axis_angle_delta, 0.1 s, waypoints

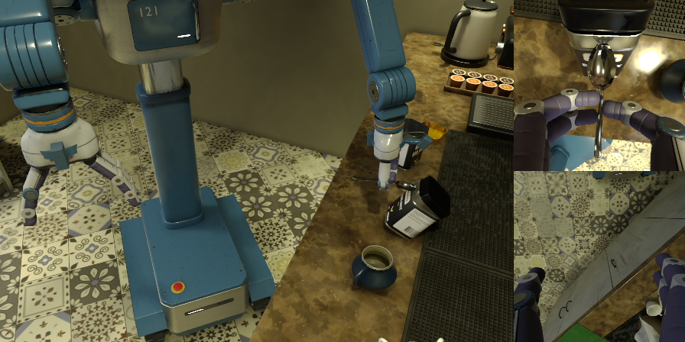R 659 -225 1104, 0 0 -100, 0 100 0, 126, tips 0 -75 146, 12 74 147, -12 74 147. L 603 376 920, 9 11 -99, 76 -65 0, 1, tips 0 11 129, 12 -8 131, -12 -8 131. Camera 1187 -137 1547, -73 26 -63, 34 94 0

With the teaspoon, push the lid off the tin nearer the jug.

right position: 0.0 0.0 0.0
left position: 0.0 0.0 0.0; rotation: -0.33 0.23 -0.92 0.3; gripper: 0.0; thumb: 0.0 -0.4 -0.2; index: 0.0 0.3 -0.2; middle: 0.0 0.3 -0.2
